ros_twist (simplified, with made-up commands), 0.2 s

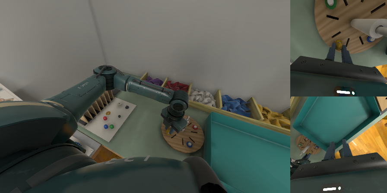R 360 -357 1101, -1 1 -100, -51 -86 0, 24. L 379 32 871, 0 0 -100, -51 -86 0, 20. Base. Head 26 43. Camera 104 36 1329, 66 32 -68, 44 -90 0

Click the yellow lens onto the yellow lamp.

right_twist: {linear: {x: 0.000, y: 0.000, z: 0.000}, angular: {x: 0.00, y: 0.00, z: 0.00}}
right_gripper: {position: 0.024}
left_twist: {linear: {x: -0.006, y: 0.001, z: -0.020}, angular: {x: 0.00, y: 0.00, z: 0.00}}
left_gripper: {position: 0.000}
cmd_vel: {linear: {x: 0.000, y: 0.000}, angular: {z: 0.00}}
head: {pan: 0.00, tilt: 0.00}
